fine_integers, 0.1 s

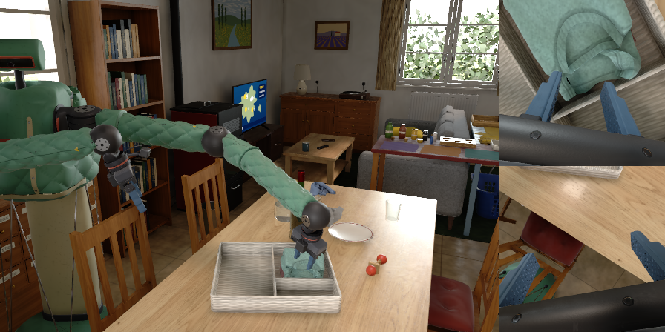R 580 544 344, -10 36 -93, 96 27 0, 108. L 535 1054 100, -36 -8 -93, 72 61 -33, 47. Base. Camera 1749 800 811, -95 6 -30, 6 100 0
58007,54368,34413,-16975,-22446,-3313,10787,53502,105375,9961,-12248,-25504,3270,4667,0,0,0

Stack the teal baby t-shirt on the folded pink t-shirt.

57990,54372,34422,-16973,-22446,-3312,10787,53316,105445,9857,-13752,-24215,3749,4367,-4,-4,-1
